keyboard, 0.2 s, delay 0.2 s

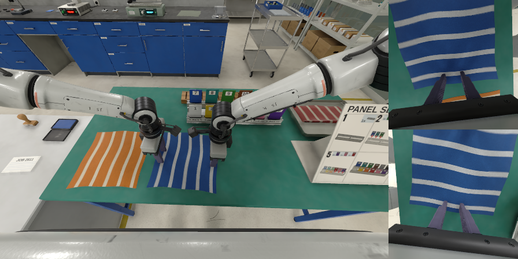R 79 523 253, 0 100 0, 9 0 100, 37. L -138 523 273, -1 100 0, -9 0 -100, 43. Base. Head 0 52. Camera 537, 0 79 62, 100 0 0

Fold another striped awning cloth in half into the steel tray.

R> x1 L> x5
